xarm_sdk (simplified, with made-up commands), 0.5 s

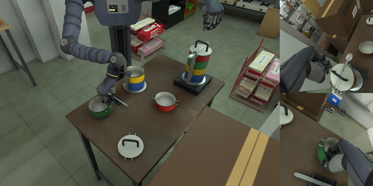R 606 -71 42, 5 10 -99, 62 -78 -5, 0, tips 19 40 123, 22 54 126, 4 48 123, -13 48 122, -26 51 110. L 460 411 352, -1 0 -100, -99 -15 1, 0, tips 14 -44 118, 23 -48 125, 3 -49 124, -12 -51 122, -27 -53 109. Camera 1277 12 734, -72 8 -69, 10 99 0
right.set_servo_cartesian([605.8, -71.2, 41.8, -177.2, -6.1, 38.0])
right.set_gripper_position(0)
right.move_thumb(19.1, 39.9, 123.5)
right.move_index(21.5, 54.2, 125.6)
right.move_middle(4.3, 47.6, 123.1)
right.move_ring(-12.9, 48.0, 122.1)
right.move_little(-25.8, 51.4, 109.6)
left.set_servo_cartesian([459.6, 410.9, 352.0, 179.7, 0.0, -81.2])
left.set_gripper_position(0)
left.move_thumb(13.5, -44.0, 118.1)
left.move_index(23.3, -47.9, 124.6)
left.move_middle(3.5, -48.5, 124.2)
left.move_ring(-12.5, -51.2, 121.9)
left.move_little(-27.1, -53.4, 109.3)

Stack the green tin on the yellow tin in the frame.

right.set_servo_cartesian([586.9, -43.4, 141.4, -179.9, -4.6, 55.7])
right.move_thumb(18.6, 76.6, 101.3)
right.move_index(19.1, 27.9, 111.0)
right.move_middle(4.9, 40.5, 119.0)
right.move_ring(-11.9, 43.2, 119.5)
right.move_little(-27.2, 47.8, 109.0)
left.set_servo_cartesian([459.3, 410.7, 352.3, 179.7, 0.0, -81.2])
left.move_thumb(17.9, -68.5, 104.6)
left.move_index(20.1, -31.9, 115.8)
left.move_middle(5.2, -40.5, 119.3)
left.move_little(-27.2, -53.3, 109.3)
